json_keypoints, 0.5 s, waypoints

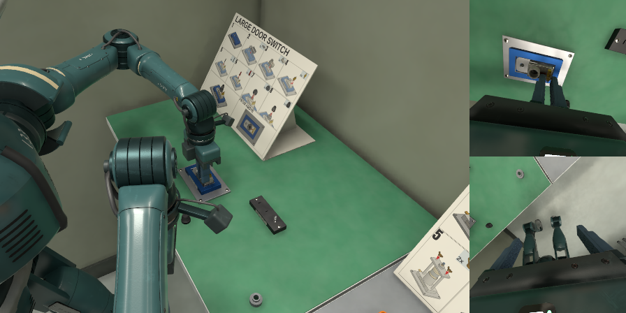R 337 -103 228, 0 0 -100, 0 -100 0, 110. L 386 283 50, 0 -1 -100, 43 -90 1, 11. Base. Camera 415 -424 721, 5 76 -65, 100 -6 1
{"right": {"points": [337.2, -102.9, 348.4, 337.2, -37.6, 228.5, 337.1, -167.6, 228.2]}, "left": {"points": [385.7, 284.1, 169.7, 392.4, 269.4, 49.8, 379.0, 297.1, 49.7]}, "base": [0.0, 0.0, 0.000]}

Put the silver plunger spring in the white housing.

{"right": {"points": [337.0, -102.8, 348.7, 337.1, -37.5, 228.8, 337.0, -167.5, 228.5]}, "left": {"points": [416.2, 261.4, 213.9, 420.7, 245.7, 94.0, 412.0, 275.2, 93.8]}, "base": [0.2, 0.0, 0.000]}
